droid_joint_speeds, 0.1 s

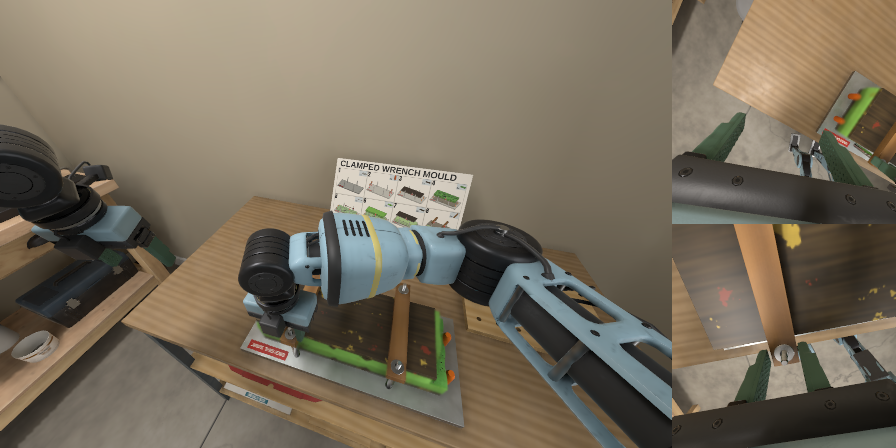R joints 98 -1 -89 97 80 -93 113, 357 91 136, 0 0 -100, -26 -96 0, 34. L joints 98 72 -63 121 87 -98 47, 426 359 269, 21 1 -98, 1 -100 -1, 90. Torso joints 472. Base. Head 0 40. Camera 154 0 582, 77 0 -64, 0 -100 0

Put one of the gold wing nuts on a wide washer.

[0.15, -0.01, 0.19, 0.04, 0.18, -0.17, 0.03, 0.69, 0.00, 0.00, 0.00, 0.00, 0.00, 0.00, 0.00, 0.18, 0.000, 0.000, 0.000, 0.00, 0.00, 0.00]
